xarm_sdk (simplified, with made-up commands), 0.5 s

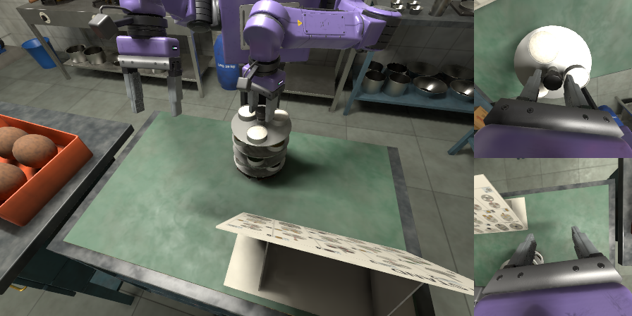R 628 -261 343, 42 -7 -91, -17 -98 0, 72. L 504 -42 224, 0 0 -100, -67 -74 0, 46. Camera 979 -84 613, -63 -4 -78, -1 100 -5
right.set_servo_cartesian([628.1, -261.0, 343.2, 179.9, -25.1, -9.9])
right.set_gripper_position(647)
left.set_servo_cartesian([503.8, -41.7, 224.3, 179.8, 0.1, -42.4])
left.set_gripper_position(419)

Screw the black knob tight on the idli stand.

right.set_servo_cartesian([627.9, -260.8, 343.2, 179.9, -25.1, -9.9])
left.set_servo_cartesian([503.7, -42.0, 225.3, 179.9, 0.1, 27.0])
